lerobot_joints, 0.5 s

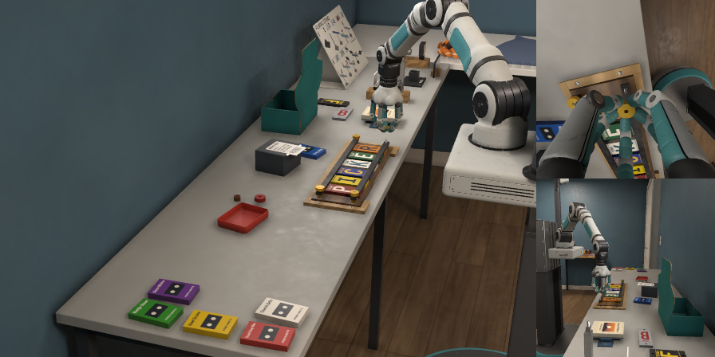R joints 53 54 75 0 51 -165, 452 -515 98, 0 0 -100, -38 93 0, 21, tips 0 -18 146, 17 -6 146, 11 16 147, -10 15 146, -16 -5 146. Torso joints 733. Base. Camera -37 2014 1078, 31 -85 -42, -94 -34 -1
{"j1.pos": 52.7, "j2.pos": 54.0, "j3.pos": 75.2, "j4.pos": -0.1, "j5.pos": 50.9, "j6.pos": -164.8, "grip.pos": 13, "thumb_x.pos": 0.0, "thumb_y.pos": -17.6, "thumb_z.pos": 146.5, "index_x.pos": 17.4, "index_y.pos": -5.8, "index_z.pos": 145.9, "middle_x.pos": 11.4, "middle_y.pos": 15.8, "middle_z.pos": 146.8, "ring_x.pos": -10.4, "ring_y.pos": 14.6, "ring_z.pos": 146.5, "little_x.pos": -15.9, "little_y.pos": -5.4, "little_z.pos": 146.4, "t1.pos": 732.7, "forward.pos": 0.0, "left.pos": 0.0, "turn_left.pos": 0.0}

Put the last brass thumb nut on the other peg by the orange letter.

{"j1.pos": 53.1, "j2.pos": 58.0, "j3.pos": 73.4, "j4.pos": 0.3, "j5.pos": 48.2, "j6.pos": -165.0, "grip.pos": 4, "thumb_x.pos": 0.0, "thumb_y.pos": -4.6, "thumb_z.pos": 139.7, "index_x.pos": 0.5, "index_y.pos": -0.6, "index_z.pos": 135.9, "middle_x.pos": 1.2, "middle_y.pos": -2.1, "middle_z.pos": 135.8, "ring_x.pos": -1.4, "ring_y.pos": -1.6, "ring_z.pos": 136.4, "little_x.pos": 0.2, "little_y.pos": 2.6, "little_z.pos": 136.4, "t1.pos": 732.7, "forward.pos": 0.0, "left.pos": 0.0, "turn_left.pos": 0.0}
